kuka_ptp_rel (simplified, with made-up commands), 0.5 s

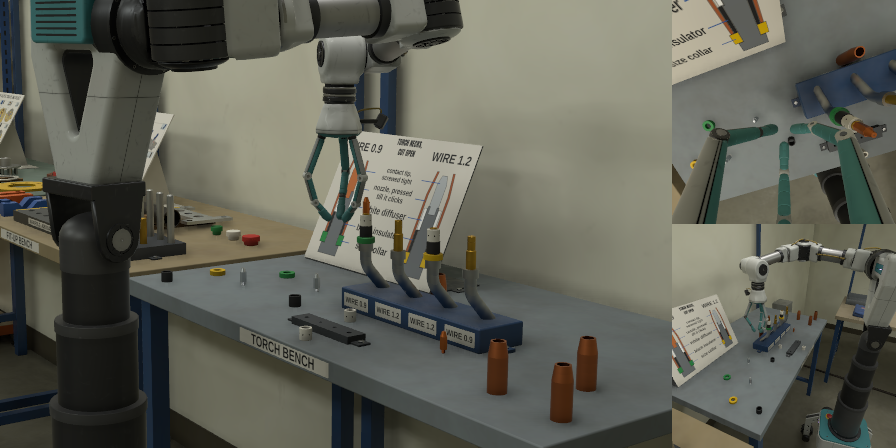R joints 96 17 -105 78 -82 78 28, 546 33 160, -1 0 -100, -85 -52 1, 22, tips 0 -17 199, 15 9 199, -15 9 199. Torso joints 427. Base. Camera -884 -1366 482, 70 69 -17, 70 -71 1

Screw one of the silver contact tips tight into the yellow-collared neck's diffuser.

PTP_REL {A1 -6.79, A2 -9.43, A3 -0.39, A4 -12.65, A5 -2.55, A6 -2.58, A7 -55.37}
GRIP(22.2)
